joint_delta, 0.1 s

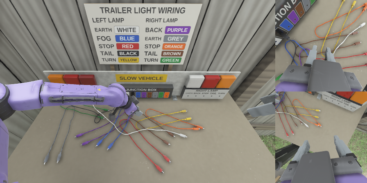R joints 146 102 72 122 -26 -133 43, 374 -405 304, 32 20 -93, 54 -84 0, 80. L joints 106 34 64 110 -78 -47 27, 496 2 93, 24 -44 -87, -88 -48 0, 30. Torso joints 749. Base. Head 0 46. Camera 130 0 626, 69 1 -72, 1 -100 0

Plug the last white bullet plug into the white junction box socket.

R500500500499500500499500 L438389564426587478326500 B500500500
